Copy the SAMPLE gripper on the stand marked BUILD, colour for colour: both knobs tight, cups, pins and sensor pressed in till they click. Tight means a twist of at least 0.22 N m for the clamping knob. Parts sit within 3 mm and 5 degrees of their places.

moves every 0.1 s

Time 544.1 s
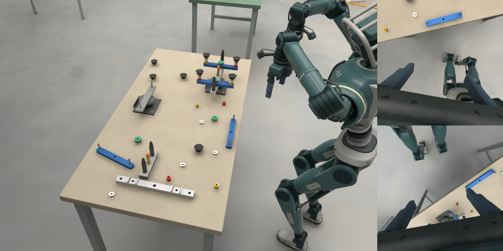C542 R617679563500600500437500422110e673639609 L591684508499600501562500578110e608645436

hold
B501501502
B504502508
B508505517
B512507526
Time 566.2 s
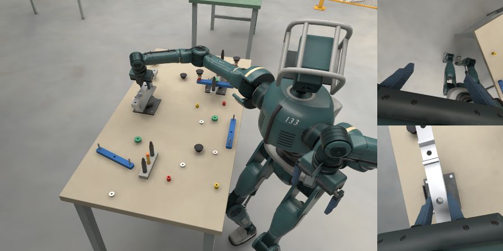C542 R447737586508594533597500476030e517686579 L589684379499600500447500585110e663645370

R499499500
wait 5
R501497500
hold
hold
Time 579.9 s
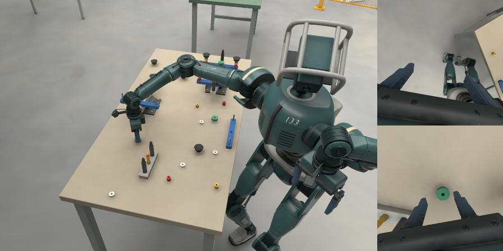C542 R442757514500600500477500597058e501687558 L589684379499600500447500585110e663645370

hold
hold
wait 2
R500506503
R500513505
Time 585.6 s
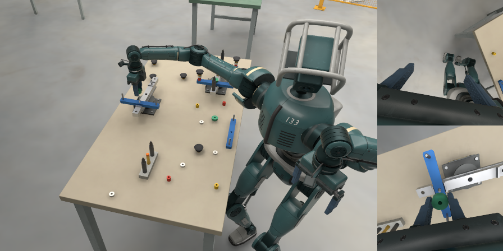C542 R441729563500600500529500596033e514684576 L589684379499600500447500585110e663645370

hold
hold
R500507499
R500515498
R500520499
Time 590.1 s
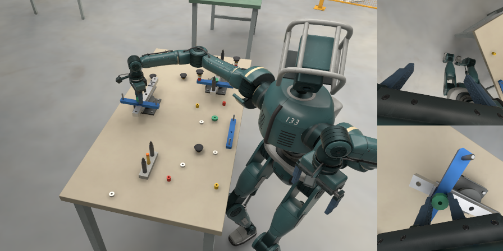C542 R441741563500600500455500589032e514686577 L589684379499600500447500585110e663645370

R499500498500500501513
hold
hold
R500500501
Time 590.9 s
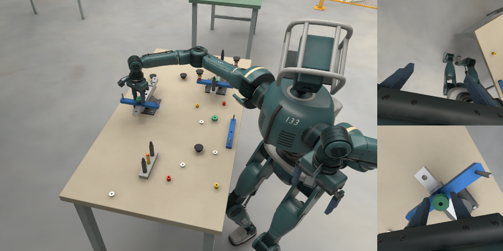C542 R441741562499600500424500565045e515686577 L589684379499600500447500585110e663645370

R500500501501446499500
R500499499501447500500
R501500499500447500500
R500500500500447500500
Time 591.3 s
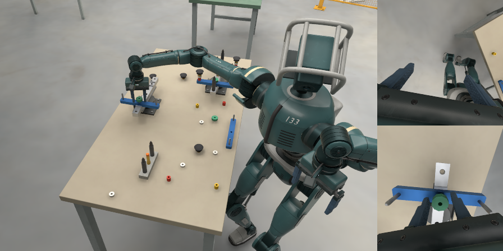C542 R441741562500600500402499483045e515686577 L589684379499600500447500585110e663645370

R500501501500446499500
R500500500500446499500
R500500500500447500500
R500500500501447500500e501498499
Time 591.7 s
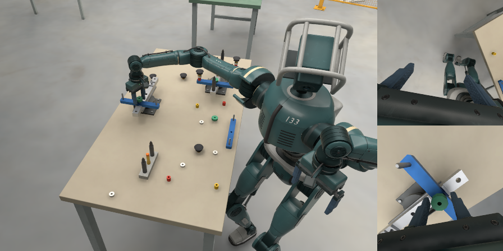C542 R441741562500600500442499418045e515686577 L589684379499600500447500585110e663645370

R500500500501446500500
R499499499500446500500
R500500500500447499500
R500501501501447499500
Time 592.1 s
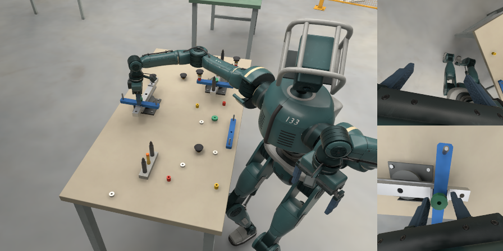C542 R441741562500600500507500400045e515686577 L589684379499600500447500585110e663645370

R500500500501446500500
R500500500500446500500e501498500
R501500500500447499500
R500500500500447500500
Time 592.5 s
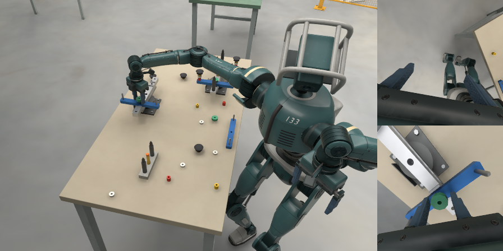C542 R441741562500600500576500435045e515685577 L589684379499600500447500585110e663644370

R500500500501446500500
R500500500501446500500
R500500500500447500500
R500500500500447499500
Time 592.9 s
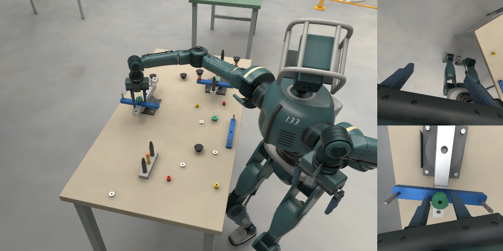C542 R441741562500600500599500517045e515686577 L589684379499600500447500585110e663645370

R500500500501446499500e500497499 Le500500501
R500500500501446500500
R500499500500447500500
R500500501500447500500
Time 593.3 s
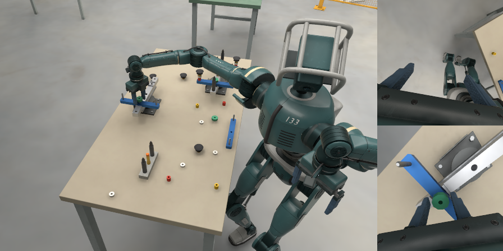C542 R441741562500600500558500581045e515686577 L589684379499600500447500585110e663645370

R500501500500446500500
R500501500500446500500
R500500500500458499500
R500500500500479500500
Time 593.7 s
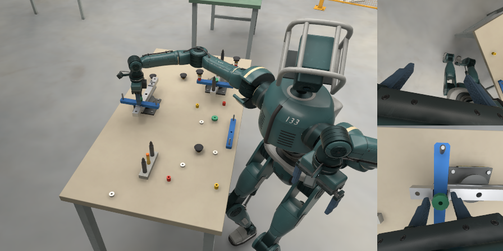C542 R441741562500600500496500600045e515686577 L589684379499600500447500585110e663645370

hold
hold
hold
R500500500500500500460
R500500500500500500460
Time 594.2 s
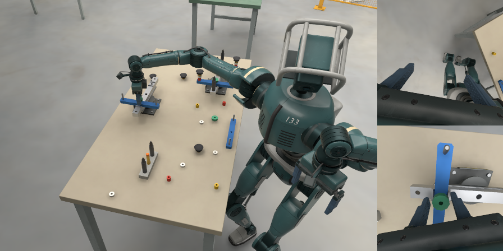C542 R441741562499600500494500600042e515686577 L589684379499600500447500585110e663645370

R500500500500500500460
R500500499500500499466
hold
R500500499500500500500
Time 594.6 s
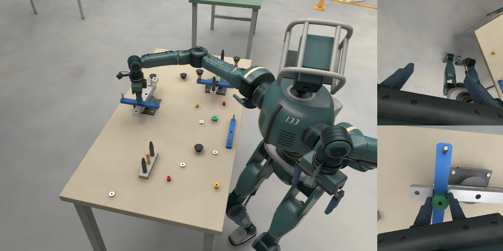C542 R441741563500600500494500600033e514686577 L589684379499600500447500585110e663645370

R500500499500512500500
R500500499500533500500e501497499
R500500499500548501500
R500499499500553501500
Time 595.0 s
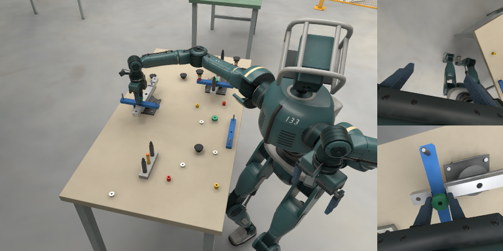C542 R441741563500600500534500594033e515686577 L589684379499600500447500585110e663644370

R500499499500553501500
R500499499499553501500
R500499498499554501500
R500499498499554501500
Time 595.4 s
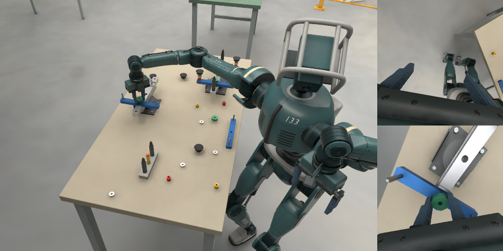C542 R441741563500600500590500543033e515686577 L589684379499600500447500585110e663644370

R500499498499554501500e500497499
R500499498499554501500
R500499498499554501500
R500499499499554501500
